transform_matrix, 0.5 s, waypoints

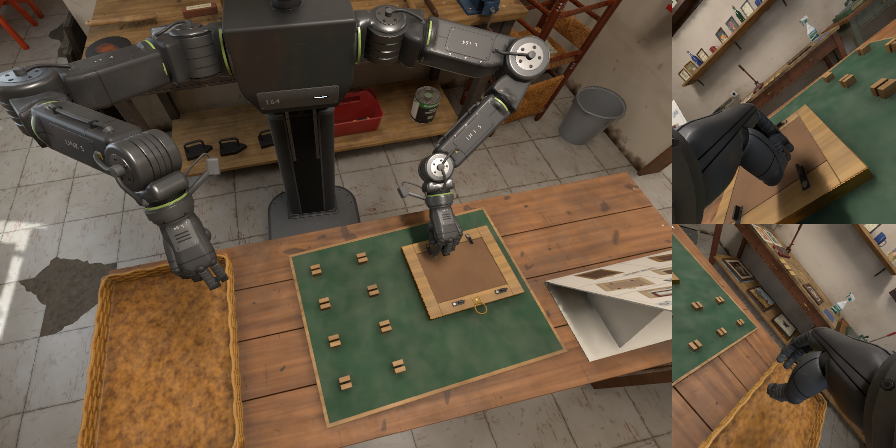R 555 -172 285, 0 0 -100, 95 30 0, 30, tips 13 18 104, 20 61 105, 5 60 105, -8 33 56, -17 33 50. L 492 281 67, 33 -6 -94, -94 -12 -33, 0, tips 18 -37 68, 14 -42 105, 5 -36 63, -8 -34 56, -19 -33 50. Base. Camera 795 1 808, -49 6 -87, 14 99 -1
right matrix: -0.300 0.954 -0.001 0.555 0.954 0.300 0.003 -0.172 0.003 0.000 -1.000 0.285; gripper: 0.030; thumb: 0.013 0.018 0.104; index: 0.020 0.061 0.105; middle: 0.005 0.060 0.105; ring: -0.008 0.033 0.056; little: -0.017 0.033 0.050
left matrix: 0.094 -0.938 0.335 0.492 -0.991 -0.119 -0.055 0.281 0.091 -0.327 -0.941 0.067; gripper: 0.000; thumb: 0.018 -0.037 0.068; index: 0.014 -0.042 0.105; middle: 0.005 -0.036 0.063; ring: -0.008 -0.034 0.056; little: -0.019 -0.033 0.050
base: 0.000 0.000 0.000

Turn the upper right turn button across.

right matrix: -0.300 0.954 -0.001 0.556 0.954 0.300 0.002 -0.172 0.003 -0.001 -1.000 0.284; gripper: 0.029; middle: 0.006 0.060 0.105
left matrix: 0.094 -0.937 0.335 0.512 -0.991 -0.119 -0.056 0.286 0.092 -0.327 -0.941 0.069; index: 0.014 -0.041 0.105; little: -0.019 -0.032 0.050
